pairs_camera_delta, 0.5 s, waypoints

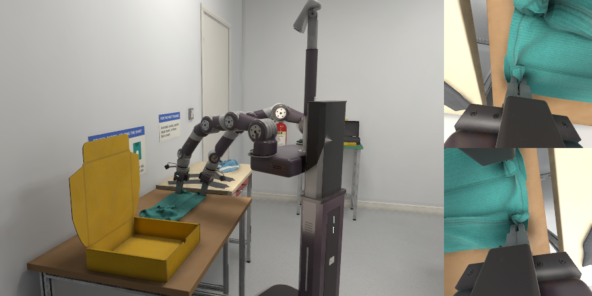R -107 254 1884, -29 93 24, 29 -16 94, 4. L -247 248 1929, -17 96 23, -29 17 -94, 7. Base. Camera 580, 0 -99 -16

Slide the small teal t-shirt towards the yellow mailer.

R: position x=-32 y=-107 z=-150 rotation rx=+0.0 ry=-0.6 rz=+1.2 grip=-2 | L: position x=-32 y=-110 z=-150 rotation rx=-0.3 ry=-0.5 rz=+1.9 grip=+1 | base forward=+0 left=+0 turn_left=+0.0
